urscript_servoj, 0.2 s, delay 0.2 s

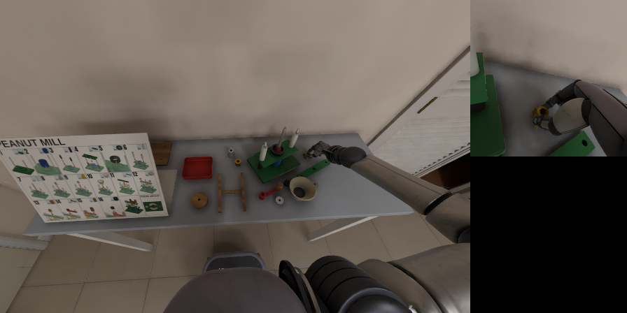R joints 119 86 40 102 -112 -26 68, 512 -354 26, 22 42 -88, 88 -47 -1, 5, tips 14 27 105, 13 51 105, 6 37 53, -9 36 47. Torso joints 761. Base. Head -4 54. Camera 123 -7 574, 59 -4 -81, -7 -100 0
servoj([2.0732, 1.5029, 0.7026, 1.7850, -1.9551, -0.4535, 1.1828])
rq_move(239)
set_thumb([0.014, 0.027, 0.105])
set_index([0.013, 0.051, 0.105])
set_middle([0.006, 0.037, 0.053])
set_ring([-0.009, 0.036, 0.047])
set_torso([0.761])
set_base([0.000, 0.000, 0.0000])
set_head([-0.0663, 0.9419])

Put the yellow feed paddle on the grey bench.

servoj([2.0719, 1.5012, 0.7016, 1.7841, -1.9572, -0.4527, 1.1860])
rq_move(235)
set_thumb([0.014, 0.025, 0.105])
set_index([0.013, 0.053, 0.105])
set_middle([0.005, 0.037, 0.053])
